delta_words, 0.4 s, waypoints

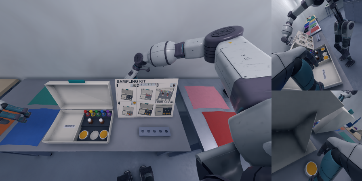R -40 600 543, 3 100 1, -85 4 -53, 52, tips 21 9 153, 22 107 155, 8 54 93. L -577 418 168, 0 100 0, -98 0 -18, 58, tips 21 -19 154, 30 -97 155, 6 -97 155. Base. Head -14 50. Camera 672, 0 77 64, 100 0 0

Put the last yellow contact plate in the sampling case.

R left 3 down 25 away 2 tipleft 1 close 6t500505500i500496500m500501499 L right 0 close 1t500500500m500500500 B500500500 E500500
